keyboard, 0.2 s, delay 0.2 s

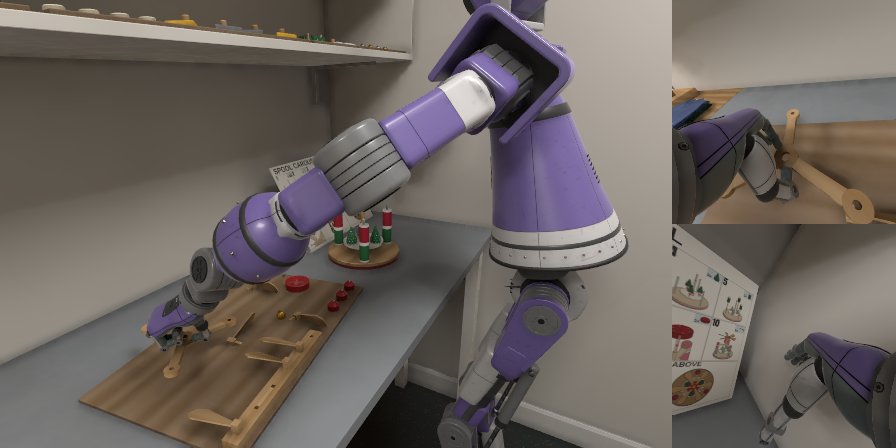R 184 329 1429, -5 91 42, -12 -42 90, 96, tips 15 -12 123, 21 106 124, 4 106 125, -13 107 122. L -305 444 622, -3 96 29, 100 0 8, 18, tips 17 -23 107, 17 -68 107, 6 -44 66, -10 -41 58. Base. Camera 501, -1 33 94, 100 4 0

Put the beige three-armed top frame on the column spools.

L> d24 r20 w33 e8 x15 thumb 0 -2 0 index 0 2 0 middle 0 -1 -1
